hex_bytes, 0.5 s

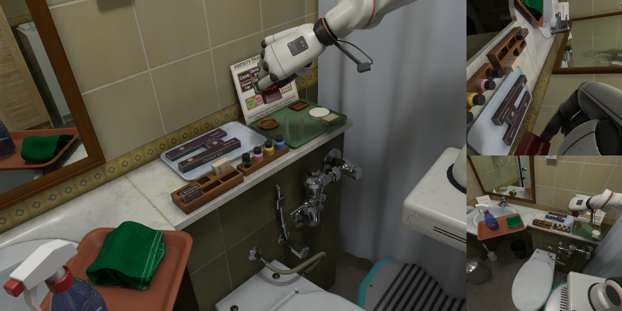R 55 395 915, -33 70 63, -89 0 -46, 26, tips 21 34 176, 21 100 178, 9 64 89, -14 60 80, -31 60 72. Base. Camera 577, -6 55 83, 99 12 0

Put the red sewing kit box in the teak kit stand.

9EBCEE6D26E43DF84BEAB800800800800800800800800800800800800800800800800800800
